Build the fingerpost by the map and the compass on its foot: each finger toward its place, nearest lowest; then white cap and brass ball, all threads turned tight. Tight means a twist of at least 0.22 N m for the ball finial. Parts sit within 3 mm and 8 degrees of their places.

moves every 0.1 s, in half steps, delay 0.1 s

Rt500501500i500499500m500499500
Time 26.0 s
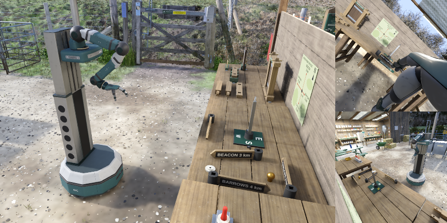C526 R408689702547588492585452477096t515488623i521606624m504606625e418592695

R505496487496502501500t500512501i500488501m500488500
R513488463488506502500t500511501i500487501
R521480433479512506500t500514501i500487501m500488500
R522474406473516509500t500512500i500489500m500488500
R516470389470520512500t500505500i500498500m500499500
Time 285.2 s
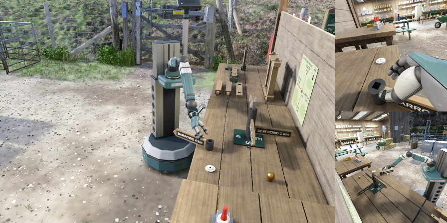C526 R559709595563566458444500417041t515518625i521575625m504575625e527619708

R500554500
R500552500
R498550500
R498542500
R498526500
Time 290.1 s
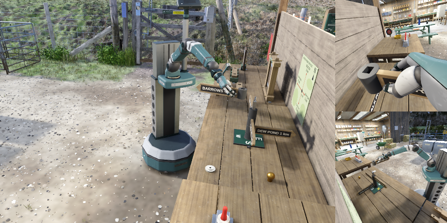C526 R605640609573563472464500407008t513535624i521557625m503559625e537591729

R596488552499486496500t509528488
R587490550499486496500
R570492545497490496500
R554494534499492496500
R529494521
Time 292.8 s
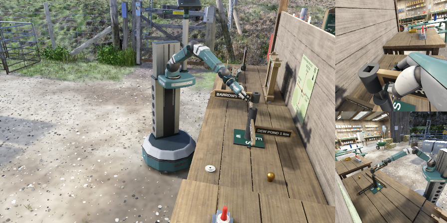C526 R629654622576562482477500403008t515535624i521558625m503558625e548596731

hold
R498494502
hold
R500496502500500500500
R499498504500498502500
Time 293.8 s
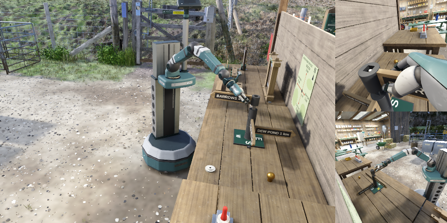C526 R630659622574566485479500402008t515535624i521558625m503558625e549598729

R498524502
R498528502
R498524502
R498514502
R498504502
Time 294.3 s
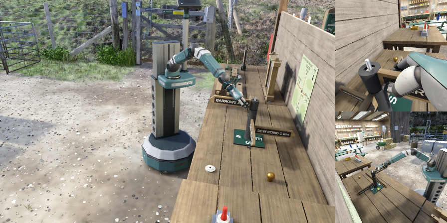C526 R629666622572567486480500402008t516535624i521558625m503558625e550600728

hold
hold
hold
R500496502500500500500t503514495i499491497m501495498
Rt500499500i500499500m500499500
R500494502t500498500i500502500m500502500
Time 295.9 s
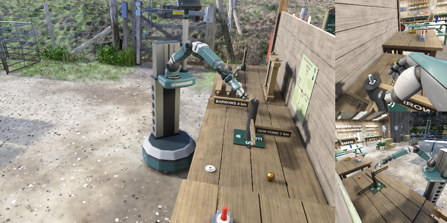C526 R625649626571569486481499402046t515516625i521578626m504577625e545590734

R478470617495470534500
R478490623493466534500
R474504626493466534500
R470512626493464534500
R468518625493464536500
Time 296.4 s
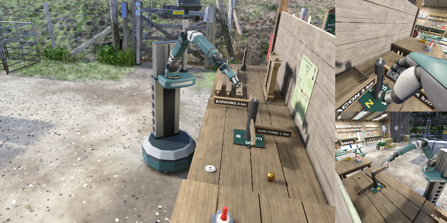C526 R617643656552585496507491401046t515516625i521578626m504577625e536573754

R465528621495464534500
R460538616494464532500
R459552610494464530500
R457566602493466528500
R461582591495468525500
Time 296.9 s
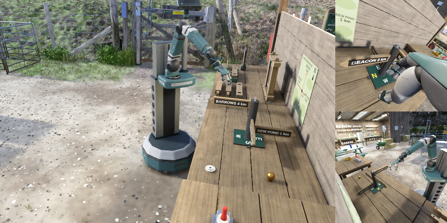C526 R606651686527596502540490409046t515516625i521578626m504577625e526566770

R463594579496472523500
R467606568496474519500
R469610559497478517500
R471604551499482515500
R474592544498484511500
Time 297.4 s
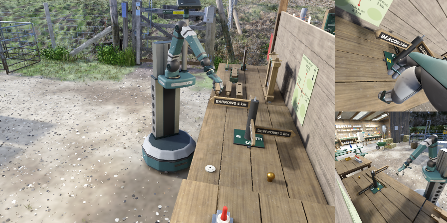C526 R596676706508600501563496422046t515516625i521578626m504577625e526565772

R480570535498486509500
R485550526499490506500
R493528514
R497510505500498502500
hold
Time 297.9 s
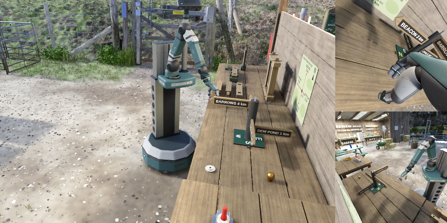C526 R591693714500600500571500429046t515516625i521578626m504577625e532568766

hold
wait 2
R500500498
R500502498
R500502498
hold
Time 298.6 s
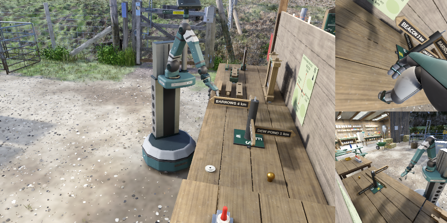C526 R591693713500600500571500429046t515516625i521578626m504577625e532568766

hold
hold
B503500495
B508500487
B514500475
R499502496 B520499464
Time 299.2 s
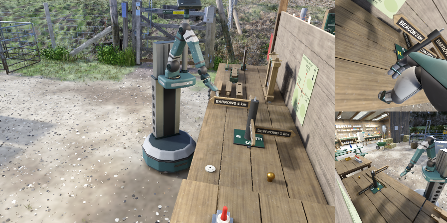C526 R589693710500600500569500428046t515516625i521578626m504577625e532568764

B526499454
B531499446
B536498439
B539497431
R498500498 B543497425
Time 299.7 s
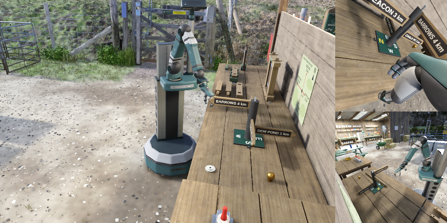C526 R575693681500600500554500416046t515516625i521578626m504577625e530568747

B545497422
B547497420
B548496418
B548496417
B546496419
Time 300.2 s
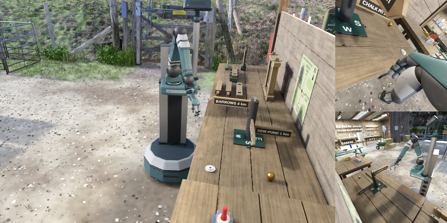C526 R544693642500600500527500404046t515516625i521578626m504577625e521568719

B544497424
B543497428
B540497433
B535497438
B530498448
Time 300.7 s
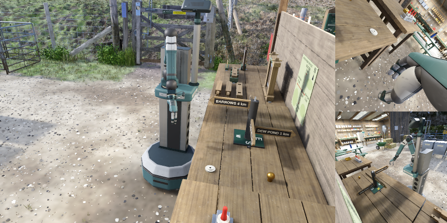C526 R506694616500600501501501400046t515516625i521578626m504577625e504568696

R500498502 B525498458
B520499468
R500500500 B513499477
B507499487
R502498502 B505499497
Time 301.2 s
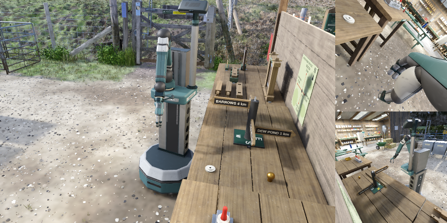C526 R487694607500600500488500401046t515516625i521578626m504577625e493568686

B512499509
B524500522
B537500537
R502502498 B548502549
B557503558
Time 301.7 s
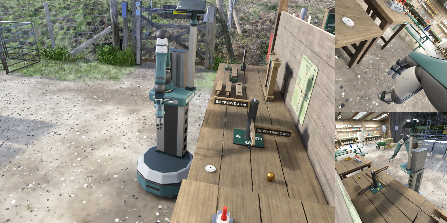C526 R489693596500600500494500400046t515516625i521578626m504577625e490568677

B563504564
B566504564
B566504564
B563504561
B557504556
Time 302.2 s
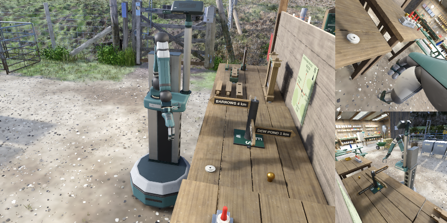C526 R506693566500600500516500401046t515516625i521578626m504577625e489568646

B549503547
B539502536
B527502524
B514501512
R498498502
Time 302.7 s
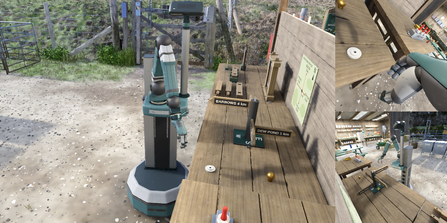C526 R520694548500600501530501405046t515516625i521578626m504577625e493568623

hold
hold
hold
R522508489500496500500t500498500i500501500m501502500 B500500500
R547516478500490500500t500486500i500513500m501514500
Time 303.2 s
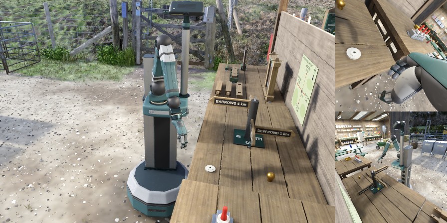C526 R520693548500600500530500405046t515516625i521578626m504577625e493568622

R573524469500486500500t500486500i500514500m500514500
R591528465500482500500m500511500
R604532469500480500500
R611532472500480498500
R606530479498482498500
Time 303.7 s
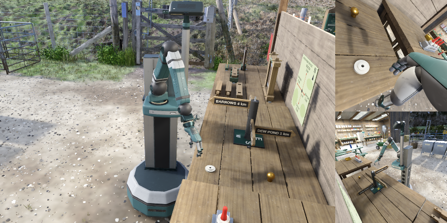C526 R541700540499600501544501410074t515503625i521591626m504591625e502575611

R595526485498484498500
R574518493500488498500
R555512497500492498500
R531506500
R513504502
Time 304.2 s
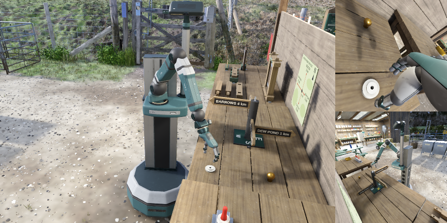C526 R560706536500600500553500416074t515502625i521591626m504591625e513583604

hold
hold
R511474506500496500500t500505500i500495500m500494500
R523446514500494500500t500511500i500489500m500488500
R535418522500492500500t500511500i500489500m500488500
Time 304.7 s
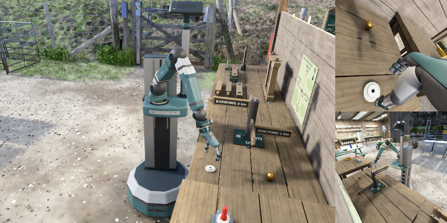C526 R563703537500600500555500416069t515504625i521589626m504589625e514582605

R544402528500490500500t500511500i500489500m500488500
R551388531500488500500t500510500i500488500m500488500
R550386535500488500500t500509500i500488500m500488500
R550384537500488500500t500510500i500487500m500488500
R553386540500486500500t500510500i500488500m500489500
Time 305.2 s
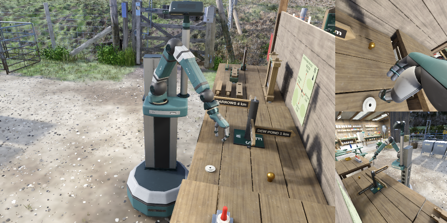C526 R574676544500600499563499422034t515520625i521570626m504569626e509573619

R556388544500486500500t500511500i500494500m500494500
R559392549502486500500t500502499m500499499
R565402558502484500500t500507498i500493498m500496499
R573412567500480500500t500504500i500498500m500498500
R577426576500478500500t500507498i500495498m500498499
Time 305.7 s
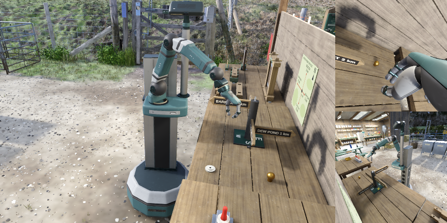C526 R589648557500600500573500432013t515531624i521559625m504560625e505568631

R578438586500478500500t501514496i499491497m500496498
R578452596502476500500t500501500i500499500m500499500
R578468603500476500500t500504499i500498500m500498500
R577484609500474500500t499494503i501506502m500502502
R574492616500474500500m500502501
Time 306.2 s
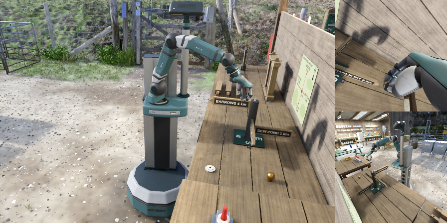C526 R609635580500600500586500449002t516539622i521555624m504557624e507567636

R567500619502474500500
R559506623502476500500
R553512624502476500500
R550516627500474500500
R544524628500474498500
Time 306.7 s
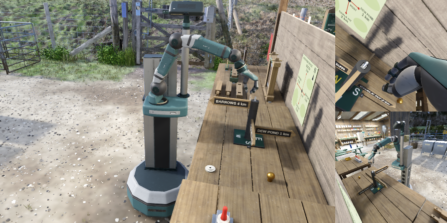C526 R625636610499600500595501470010t515534625i521559625m504559625e513568641

R536532629500476498500
R529540627502476500500
R525548624502478500500
R518562621502478500500
R513568616500480500500
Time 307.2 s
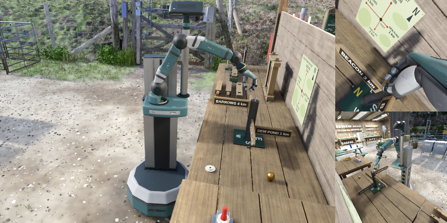C526 R634646641500600500600500491010t515534625i521559625m504560625e519570647

R507566605500480500500
R502558593500484500500
R501546575502488498500
R499534555502490498500
R498520529
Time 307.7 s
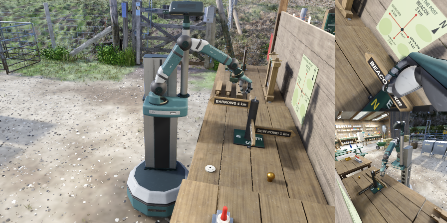C526 R635660664500600500600500506010t515534625i521559625m504560625e525573653

R498506513
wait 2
R500498500
hold
R502512500
R504536499
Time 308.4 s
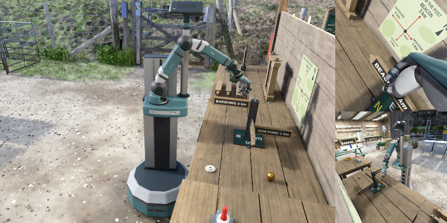C526 R635662667500600500600500508010t515534625i521559625m504560625e526574654

R505554497
R507558496
R509544496
R515524495500502500500
R517508494
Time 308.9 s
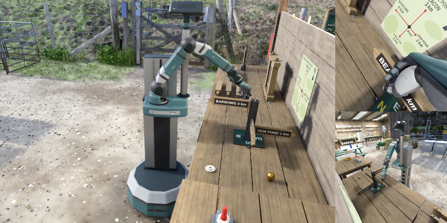C526 R637673666500600500600500508010t515534625i521559625m504560625e532577654

R515500495
R512498498
hold
hold
hold
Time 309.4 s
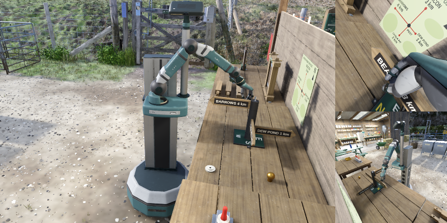C526 R640674665500600500600500507010t515534625i521559625m504559625e535579654

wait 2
R488490502
R476476505
R472450504
R473430495
R450432475500504500500
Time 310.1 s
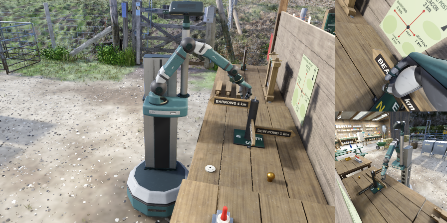C526 R637669666500600500600500507010t515534625i521559625m504559625e530576654

R422446455500508502500
R402458446500510502500
R393464444500510502500
R391466446498510500500
R390466451498510502500
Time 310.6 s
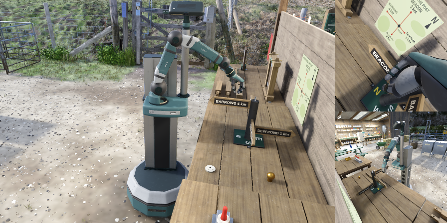C526 R617656656500600500600500501010t515534625i521559625m504559625e508566651

R398468457500510502500
R411472465500510502500
R429478473500508502500
R447484480
R473492489498502502500
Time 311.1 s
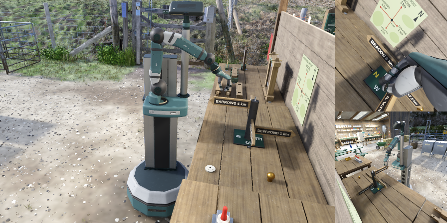C526 R592648647501600500600499492010t515534625i521559625m504559625e481563651

R491498494
hold
hold
R500520498
R499542496
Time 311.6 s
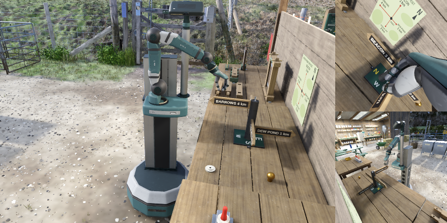C526 R589647645500600500600500491010t515534625i521559625m504559625e478563651

R499556494500502500500
R499552494
R496536491500504500500
R495520487500504500500
R497506484500504500500
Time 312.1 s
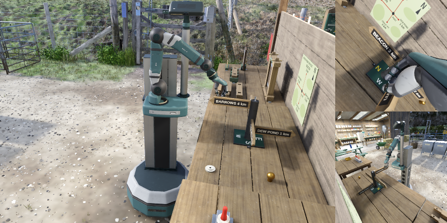C526 R588658644500600500599500490010t515534625i521559625m504559625e483563651

R497502484500504500500
R497500484500504500500
R495500487500504500500
R496500491
hold
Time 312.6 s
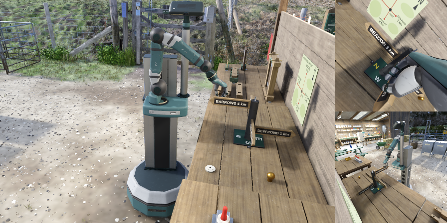C526 R588659640500600500599500486010t515534625i521559625m504559625e483563651

hold
hold
R503490514500496500500t500489500i500511500m500511500
R507476525500492500500t500477500i500519501m500525500
R507448523t500469500i500528501m500530500
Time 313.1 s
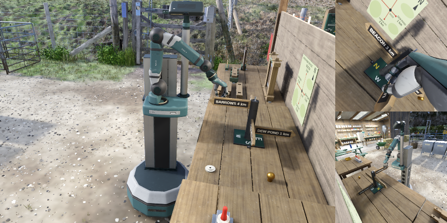C526 R588658641499600500599501487020t515530625i521564625m504565625e483563651

R506428509i500524500m500521500
R509440465500510500500m500511499
R518466419500520500500
R522490385500528500500
R515498371500532500500
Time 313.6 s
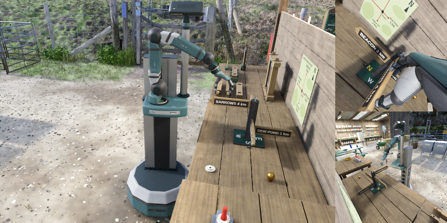C526 R591645633500600500598500480075t515502625i521592626m504592625e480563651

R503502363500532500500
R496504360498532498500
R488512360498530498500
R480522361498530500500
R471536365498530500500
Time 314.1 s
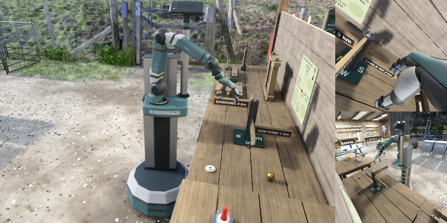C526 R591647599500600500588500453075t515502625i521592626m504592625e490563648

R466548370498528500500
R460564380498526500500
R457576386498524500500
R455586397498522500500
R452592405498522498500
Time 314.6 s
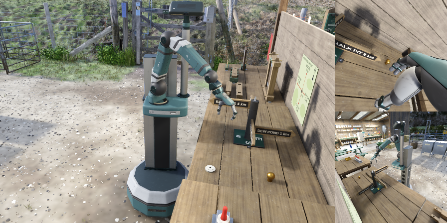C526 R583662569500600501575501434075t515502625i521592626m504592625e500565637

R452600414498520498500
R451604420498518500500
R448606423500518500500
R446604425500518500500
R448596433498516500500
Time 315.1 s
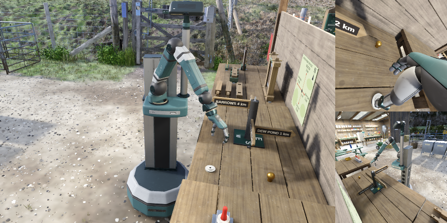C526 R571687549500600501562501422075t515502625i521592626m504592625e509572620

R453586440498514500500
R460568453498512500500
R469550467498508500500
R482526483498504500500
hold
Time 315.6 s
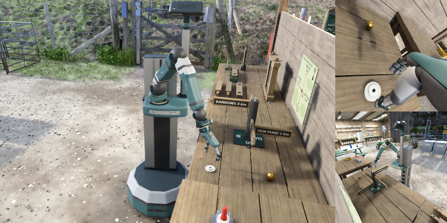C526 R562705537500600500554500416075t515502625i521592626m504592625e514582605

R497500496
hold
R498504500
R500526502
R500552500
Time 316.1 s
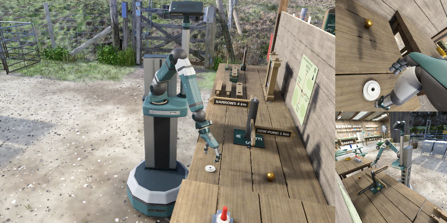C526 R561706536500600500554500416075t515502625i521592626m504592625e514583604

R500572498
R498580500
R498570502
R500552500
R500528500
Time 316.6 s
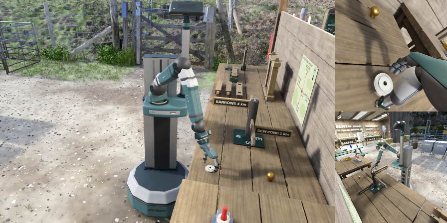C526 R561724536500600500554500416075t515502625i521592626m504592625e519594595

R500510500
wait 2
Rt500503500i500496500m500495501
hold
Rt500503500m500495501
Rt500503500i500496500m500495500
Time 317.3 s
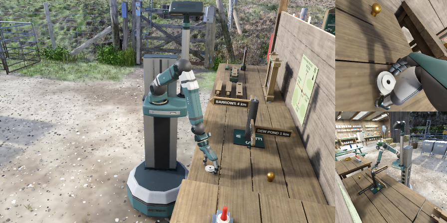C526 R561726536500600500554500416070t515503625i521589626m504589626e520596594

Rt500503500i500496500m500495500
Rt500503500i500496500m500495500
Rt500503500i500496500m500495500
Rt500503500i500496500m500495500
Rt500504500i500496500m500494500
Ri500495500m500494500
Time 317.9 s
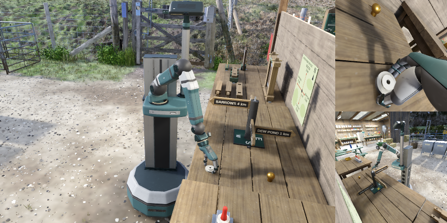C526 R561726536500600500554500416059t515508625i521582626m504581626e520596594

Rt500504500i500495500m500494500
Rt500504500i500495500m500494500
Rt500499500i500494500m500500499
Rt500502500i500498500m500498499
Rt500509499i500496499m500497499
